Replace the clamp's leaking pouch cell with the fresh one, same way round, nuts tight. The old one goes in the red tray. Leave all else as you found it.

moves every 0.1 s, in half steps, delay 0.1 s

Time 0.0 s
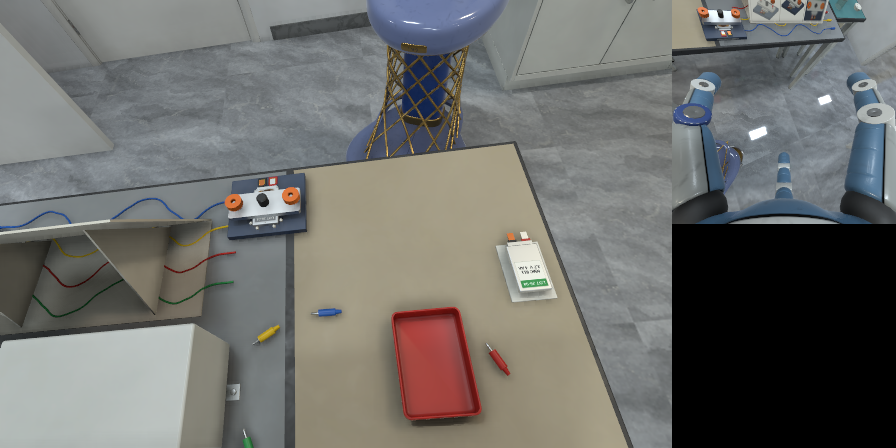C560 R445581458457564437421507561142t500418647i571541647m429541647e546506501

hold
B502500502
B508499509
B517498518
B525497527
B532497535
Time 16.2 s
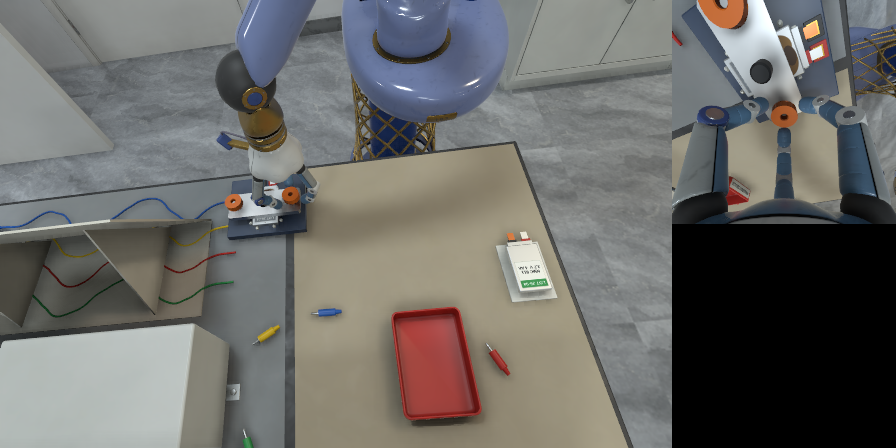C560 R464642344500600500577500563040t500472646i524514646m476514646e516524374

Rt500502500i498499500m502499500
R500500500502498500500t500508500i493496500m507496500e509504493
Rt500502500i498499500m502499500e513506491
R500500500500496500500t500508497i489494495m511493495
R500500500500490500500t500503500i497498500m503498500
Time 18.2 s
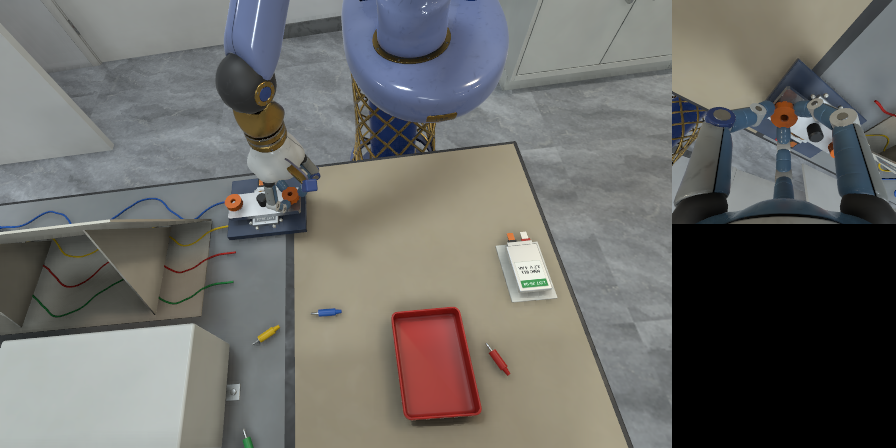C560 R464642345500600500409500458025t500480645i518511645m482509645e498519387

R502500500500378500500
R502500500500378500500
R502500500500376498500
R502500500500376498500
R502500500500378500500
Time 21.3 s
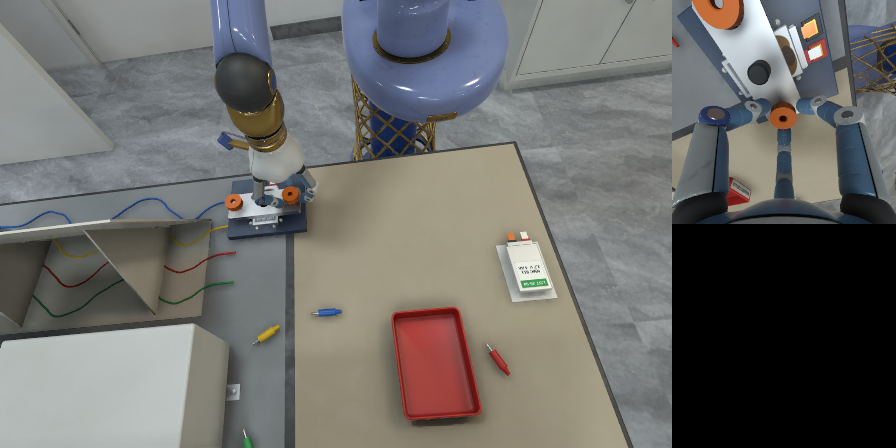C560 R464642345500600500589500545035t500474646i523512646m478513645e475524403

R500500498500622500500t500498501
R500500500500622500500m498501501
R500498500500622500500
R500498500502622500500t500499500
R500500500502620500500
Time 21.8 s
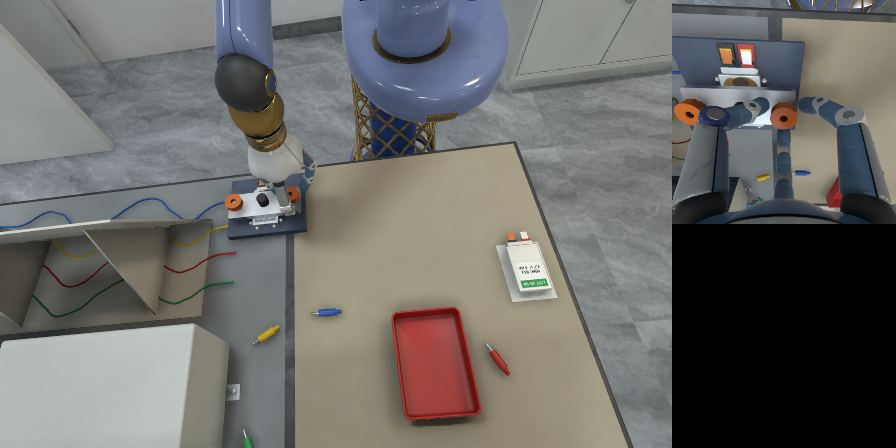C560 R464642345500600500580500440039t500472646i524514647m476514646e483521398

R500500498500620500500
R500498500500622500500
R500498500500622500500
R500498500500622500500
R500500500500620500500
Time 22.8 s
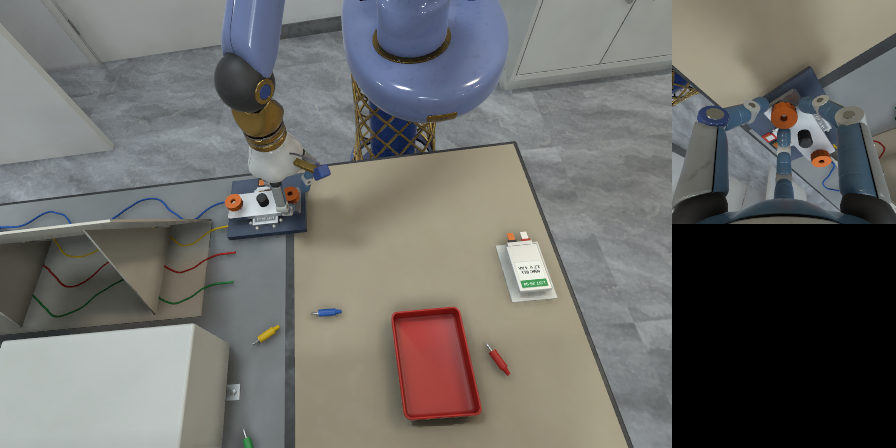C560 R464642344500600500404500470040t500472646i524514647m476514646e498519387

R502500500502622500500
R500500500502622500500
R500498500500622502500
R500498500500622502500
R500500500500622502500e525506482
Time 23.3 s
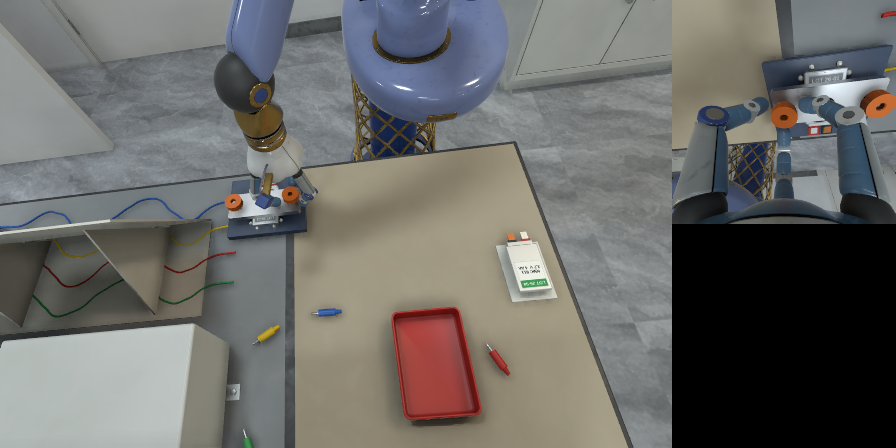C560 R464642345500600500431500572040t500472646i524514647m476514646e505520382

R500500500500620500500
R500500500500620500500
R500498500500622500500
R500498500500622502500
R500500500500620502500
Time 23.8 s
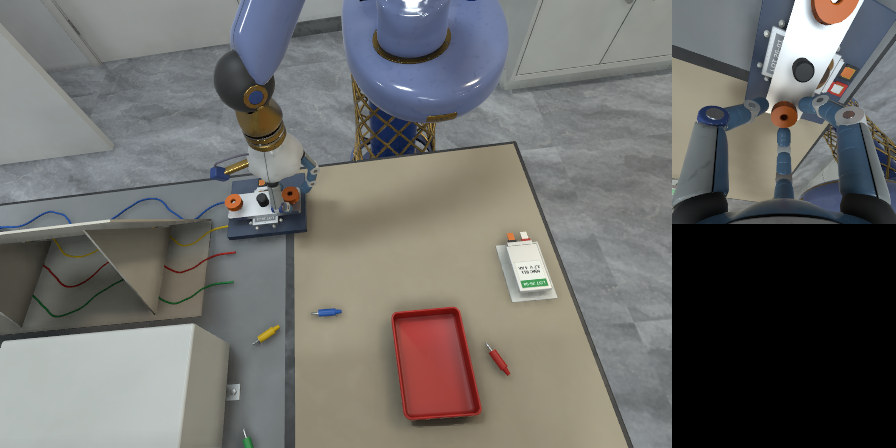C560 R464642345500600500543500590040t500472646i524514647m476514646e513522376

R500500500500612500500
R500500500500572500500
R500500500500528500500
hold
hold
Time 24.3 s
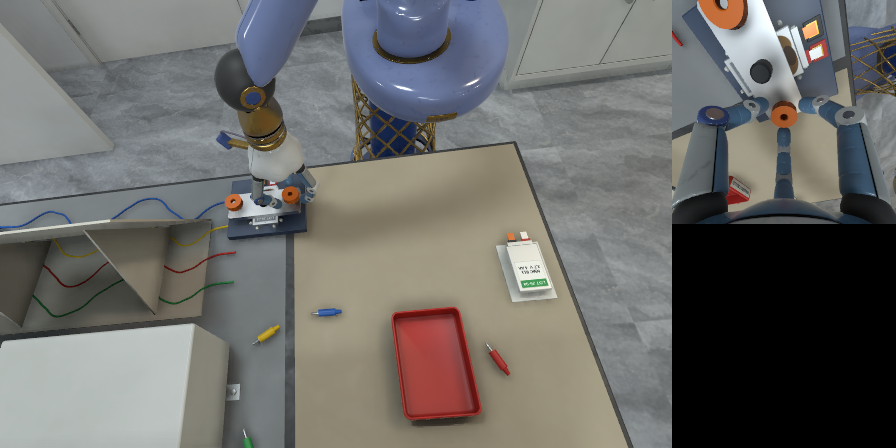C560 R464642344500600500577500564040t500472646i524514647m476514646e517524373

Rt500502500i498499500m502499500
Rt500508500i496498500m507496500
R500500500500498500500t500510500i496498500m506497500
R500500500500496500500t500505500i496498500
R500498500500490500500t500499500i496498500
R502500500500478500500t500499500i496498500m500499500
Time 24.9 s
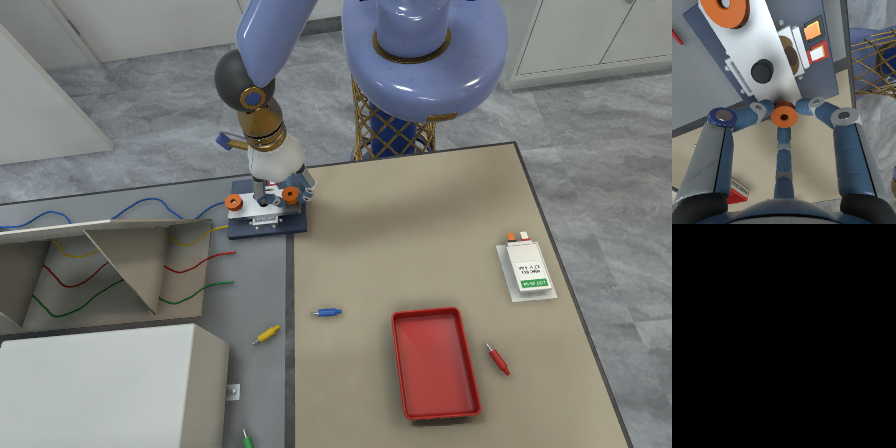C560 R464642344500600500575500566029t500478647i520512647m481511647e517524373

R500500500500440500500t500506498i495497498m505497498
R500500500500402500500t500514495i487492493m515492493
R500500500500380500500t500519491i481487488m521488488
R500498500500376500500t500520490i479486486m523487486
R500498500500376500500t500521489i477485485m524486484
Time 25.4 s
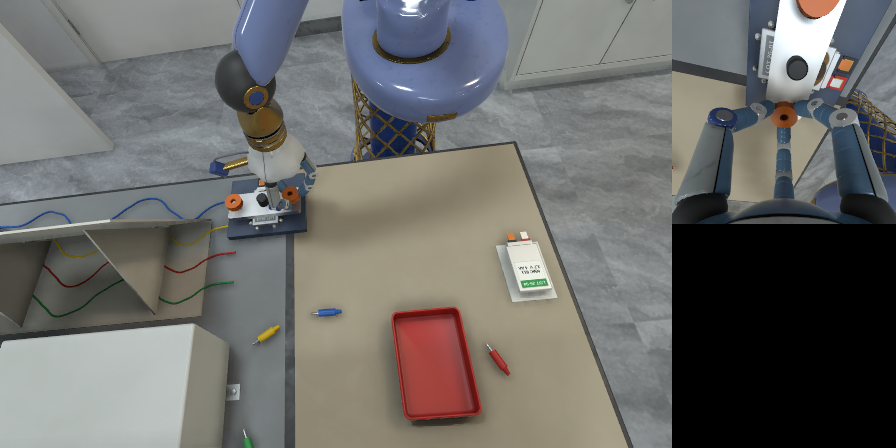C560 R464642344500600500490500599025t500480646i518511646m482510646e511522378

R500498500500378500500t500521489i476484484m525485484
R500498500500378500500
R500498500500376500500
R500498500500376500500
R500498500500376500500
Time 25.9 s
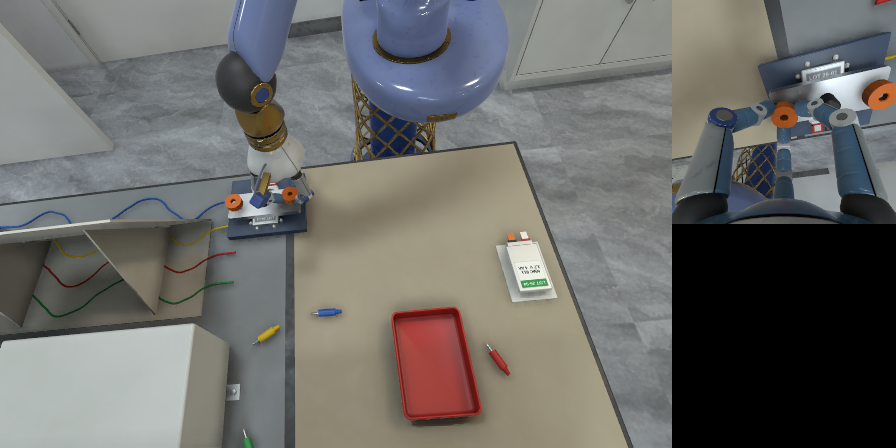C560 R464642345500600500411500545025t500480646i518511646m482510646e504520383

R500498500500378498500
R500498500502378498500
R500498500500376500500
R500498500500376500500
R500498500500378500500
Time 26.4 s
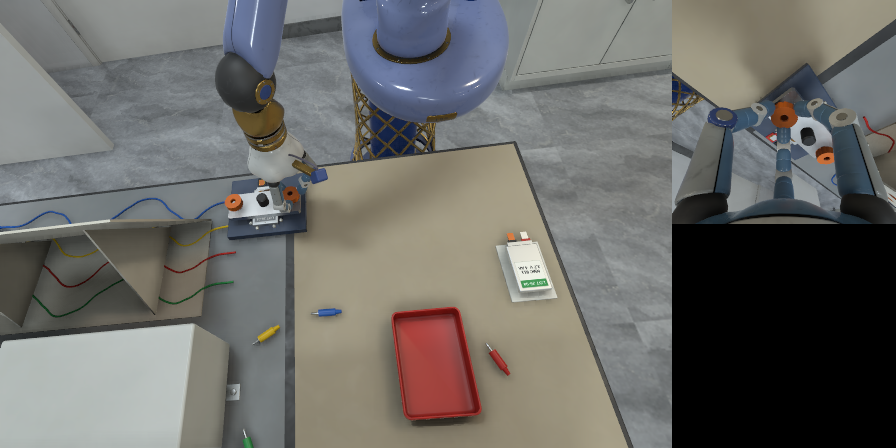C560 R464642345499600500428500431025t500480646i517511646m482510646e497519388

R500498500500378498500i477483484
R500498500500376498500
R502500500500376500500
R502498500500378500500e468504524
R502498500500378500500
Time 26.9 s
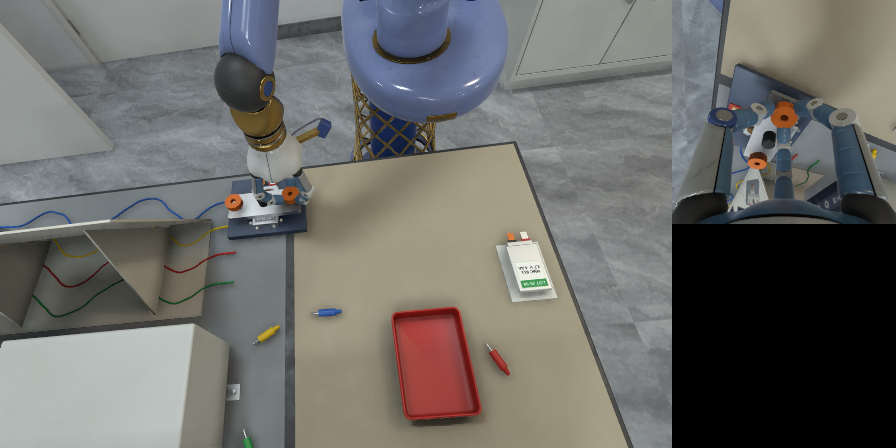C560 R464642345500600500519500402025t500480646i518511646m482510646e490519394

R502500500500376498500
R502498500500376498500
R502498500500376500500
R502500500500378500500
R502500502500378500500
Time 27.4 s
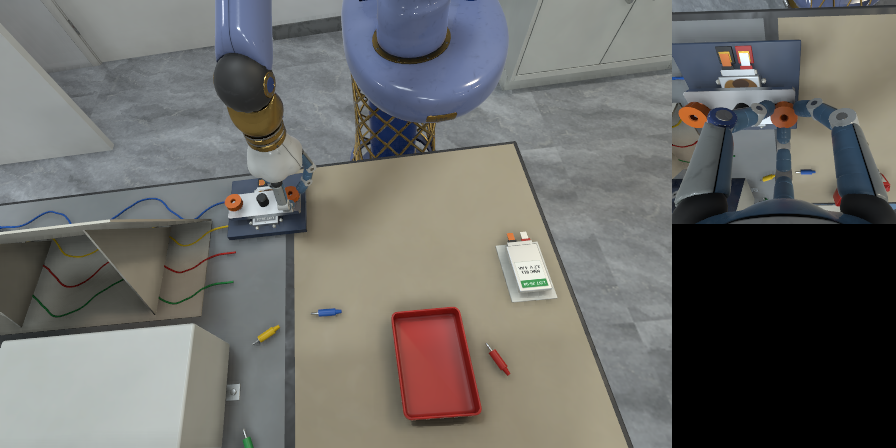C560 R464641344500600500597500474025t500480646i518510646m482510646e482521399

R502498502500376498500
R502498502500376498500
R500498502500378498500
R500498500500378500500
R500498502500386500500
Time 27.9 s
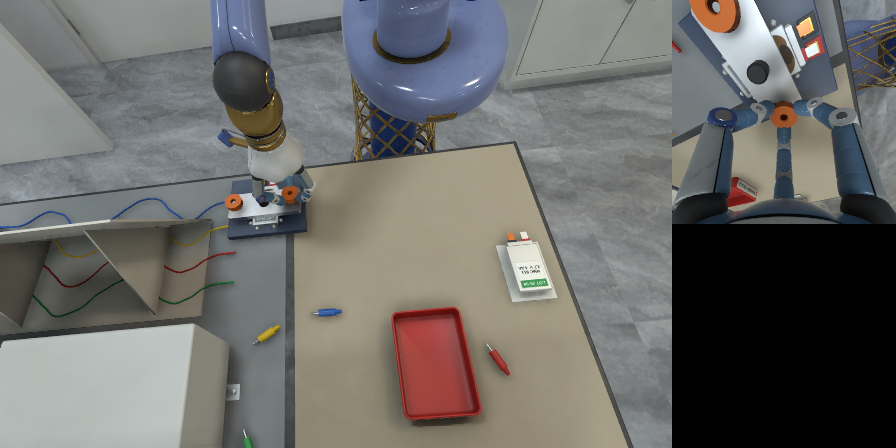C560 R464641344500600500566500575025t500480646i518510646m483510646e474525405

R500498500498426500500e474514520
Rm523484484
R500500500500496500500
Rt500516493i483488490m516487490
Rt500515493i484488491m516488491
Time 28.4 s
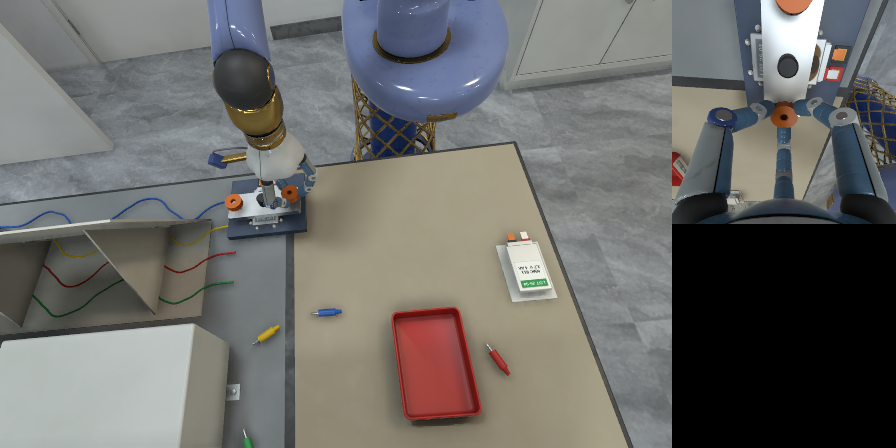C560 R464641344500600500538500593025t500479646i518510646m483509646e470527407

R500496500500508500500t500516493
R500484500500542500500i484489491
R500474500500578500500
R504468498500602500500t500518492i482488490m517487490
R507470492500610500500t500520491i480487488m519486488
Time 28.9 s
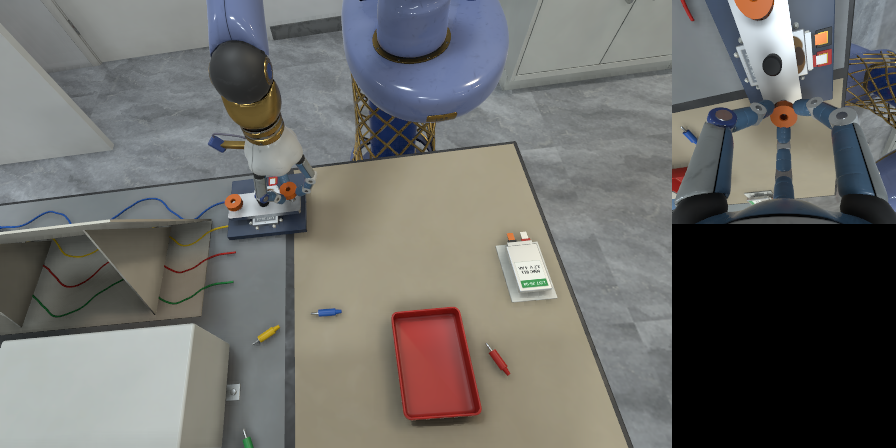C560 R464636344500600500582500557025t500479647i519510646m483509646e476522406

R513476487500614500500t500522489i477486486m522485486
R522484479500614500500t500523488i476485485m523484485
R528490474502612500500
R532496468502612498500
R534500466500612500500
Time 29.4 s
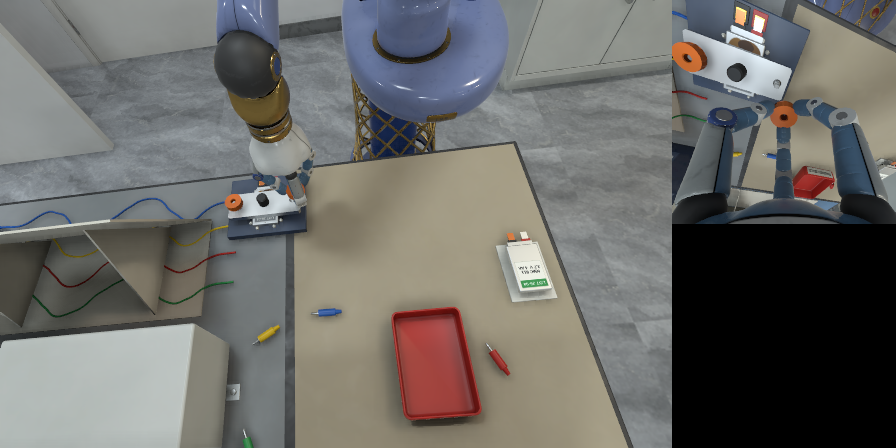C560 R471633338500600500591500459025t500479646i518510646m483509646e487518399

R536500467500614500500
R536500467500614500500
R534502466500614500500e530502468
R532508468500612500500e526506468
R530518472500612500500e527510464
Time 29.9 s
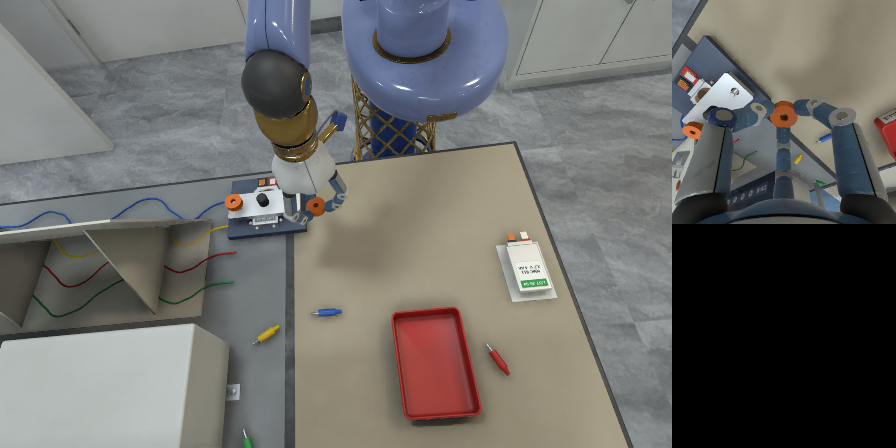C560 R479634330500600500522500403025t500479646i518510646m483509646e495518390

R526536476500612500500e525516458
R519554481500608500500e522522451
R511566489500590502500e514528451
R504570496500570502500
R500552502498542500500m522483485
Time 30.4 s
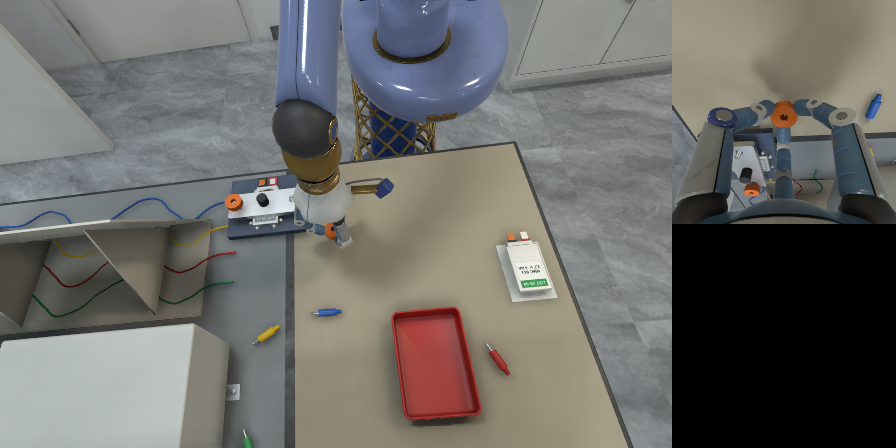C560 R483648326500600501440501420025t500479646i518510646m483509646e500525378

R498530502498516500500
R500512502
hold
R500504500500500500500
hold
Rt500517492i482488489m517487489
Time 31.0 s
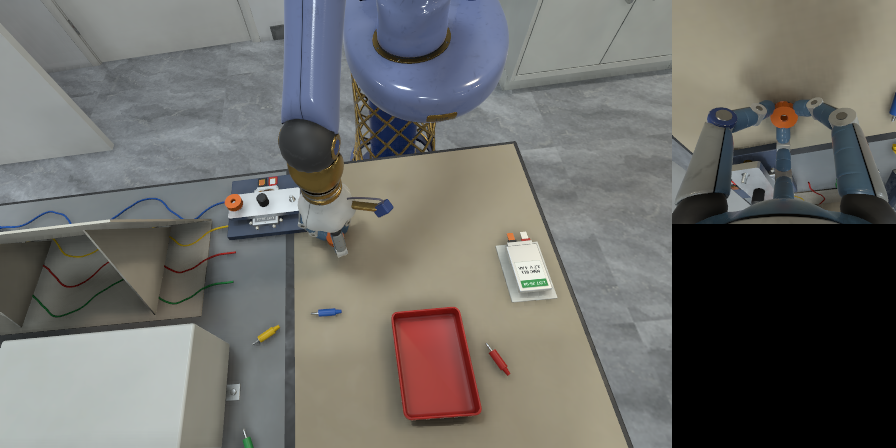C560 R483651326500600500434500425025t500479646i518510646m482509646e500527376

R500504500500500500500t500506498i494496497m506495497
Rt500499500i501500500m499500500
R500504500500502500500t500499500i501501500m499500500
Rt500498500i501501500m499500500
R500500500500502500500t500498500i501501500m498501500
R500492500500508500500t500495500i505503500m495503500
R500474500500536500500t500493500i507504500m492505500
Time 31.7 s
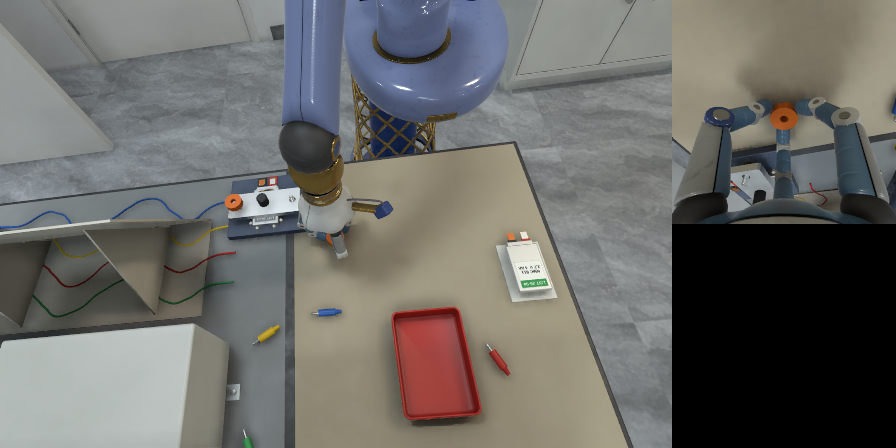C560 R483651326500600500431500427033t500475647i521512646m479511646e500526376

R500458500500568500500m494504501
R500446500500592500500i503502501
R496442502500606500500m499501500
R488444503500610500500
R479452507502612500500
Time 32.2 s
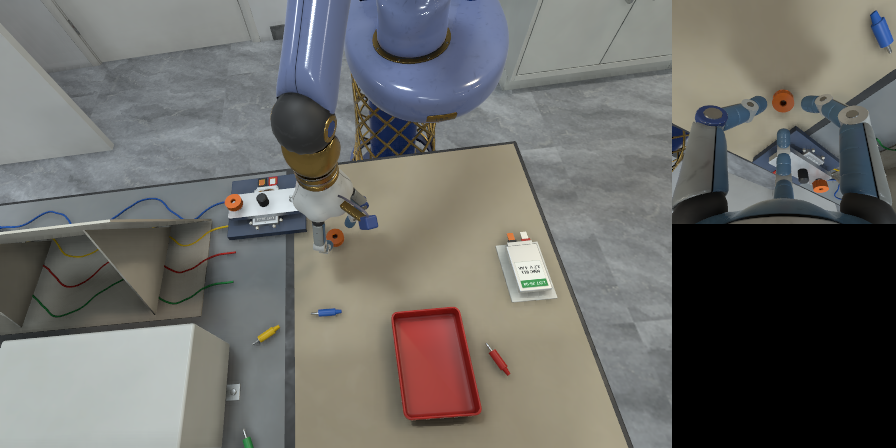C560 R482638327500600499400500499045t500469647i527516647m473515647e509520380

R465466514502610500500
R453480519500610500500
R438492524500610500500
R428500525502612500500e487512487
R422504526502612502500
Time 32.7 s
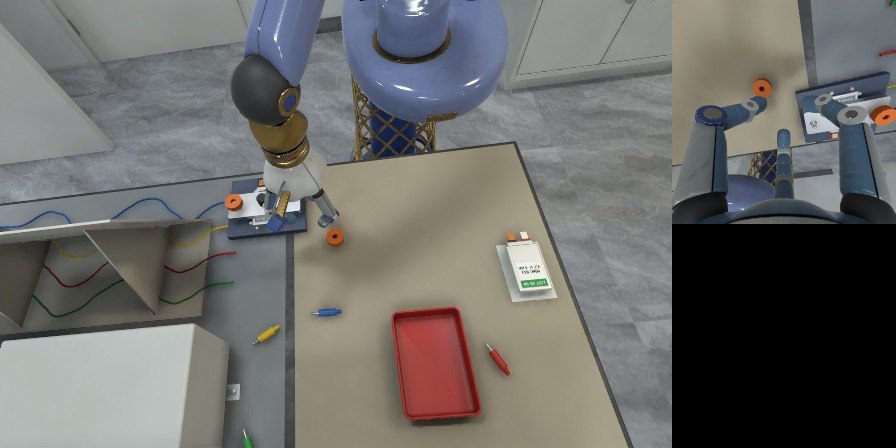C560 R471633331501600500438501578045t500469647i527515647m473515646e510520379

R422504528500612502500
R422502528500612502500
R422504530500612500500
R422504528500612502500
R424504527500610502500
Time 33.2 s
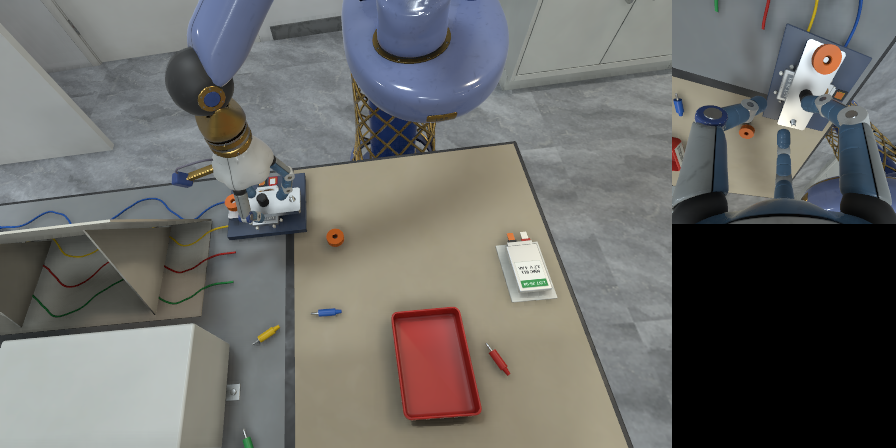C560 R448634339501600500544500590045t500469647i527515647m473515646e506526373

R436502523500596502500
R448502520500574500500
R471500512500542500500
R490500503500516502500
hold
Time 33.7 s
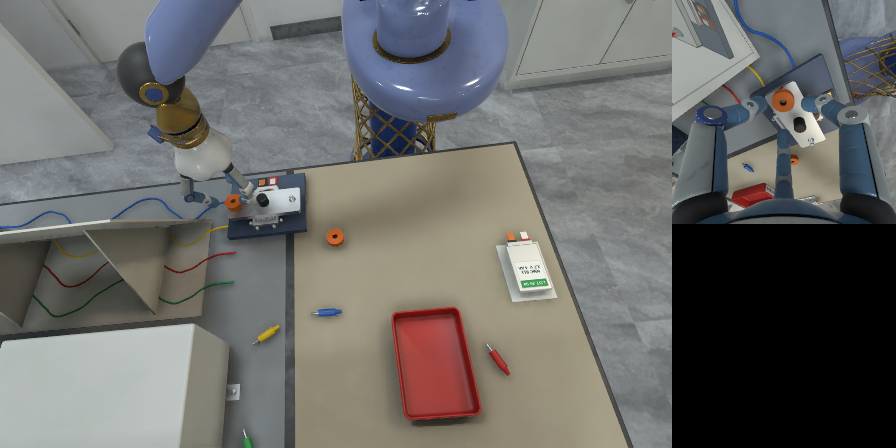C560 R437635343501600500585499553045t500469647i527515647m473515646e502531370

R500500500
R498502502
R498516502500504500500
R500530500500506500500
R500536500e499524480
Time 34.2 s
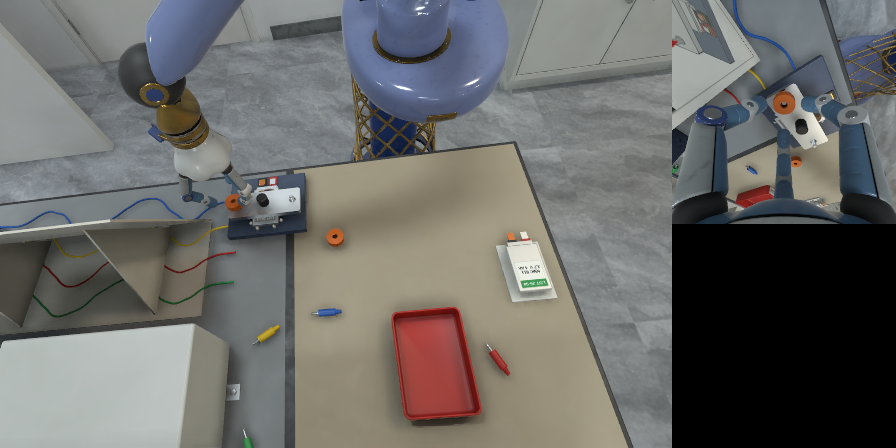C560 R437637343500600500586500551045t500469647i527515647m473515646e501533368

R500530500500502500500
R500518500
R500506500
hold
hold
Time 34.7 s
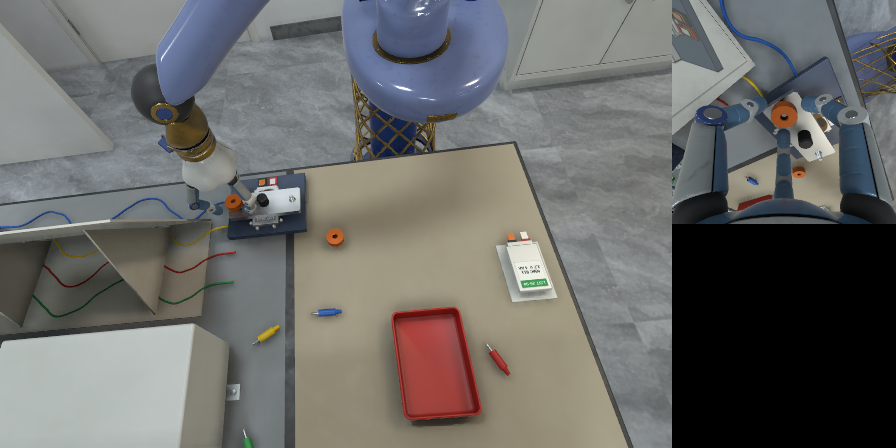C560 R437642343500600500587500550045t500469647i527515647m473515646e501536366

R500500500
hold
Rt500506500i495497500m505498500
Rt500511500i490494500m509495500
R500500500500498500500t500512500i490494500m510495500
Rt500503499i495497498m504498499
R500500500500494500500t500509496i488493494m511494495
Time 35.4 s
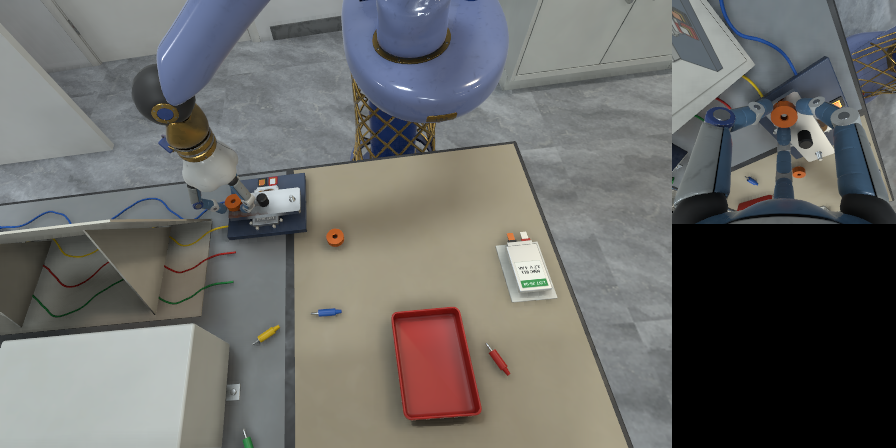C560 R437642343500600500586500551029t500478647i520512648m481511647e501536366

R500500500500488500500t500516491i479488487m519489488
R500498500500460500500t500514493i482489490m516491491
R500498500500418500500
R500498500500388500500
R500498500500378500500t500515493i481487489m518491490
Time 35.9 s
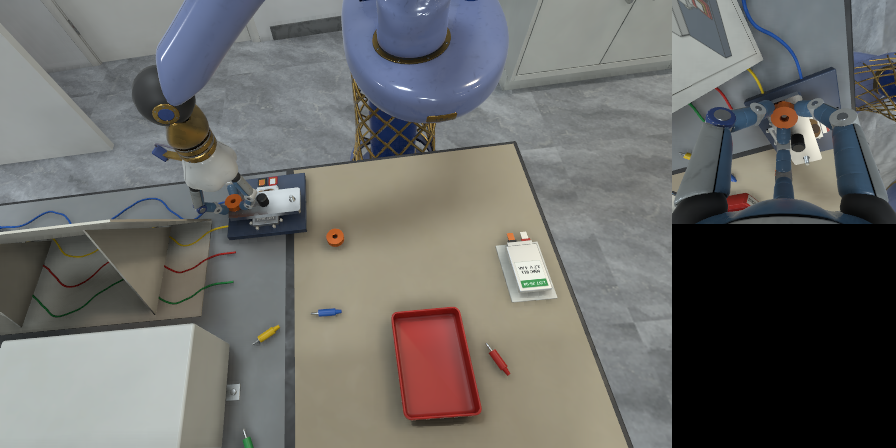C560 R437643343500600500558500581026t500479646i518512646m482510645e498534369

R500498500500376500500t500517492i479485487m521489488
R500498500500376500500t500519490i477484484m523488486
R500498500500376498500
R500498500500376498500m522487486
R500498500500378500500t500518491
